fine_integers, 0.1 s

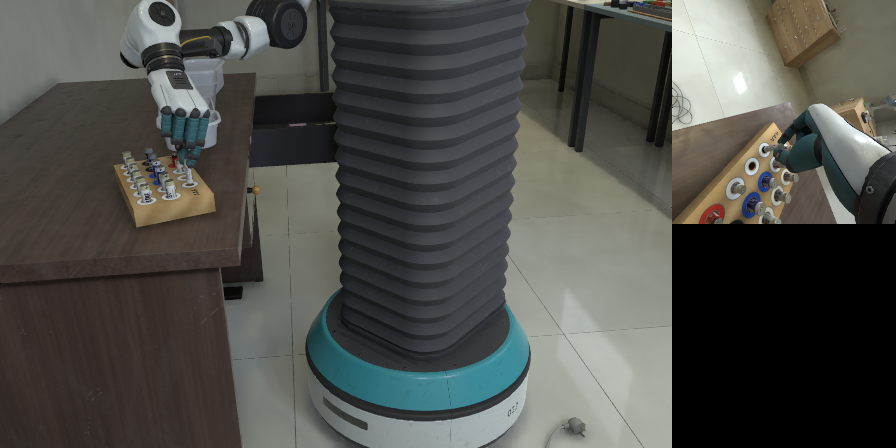R 567 -50 811, 20 -2 -98, 12 99 0, 0, tips 16 36 124, 16 56 125, 7 45 63, -10 43 56, -22 42 51. Base. Camera 1106 797 1141, -65 -63 -42, -68 73 -3
56670,-5001,81096,1705,29299,-104,0,1612,3559,12377,1608,5582,12524,658,4500,6259,-996,4301,5584,-2187,4183,5056,0,0,0

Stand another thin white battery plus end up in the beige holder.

56665,-5116,80931,1705,29298,-103,5,1796,4659,12072,1779,4565,12162,654,4501,6250,-1007,4322,5572,-2150,4184,5046,-5,13,2
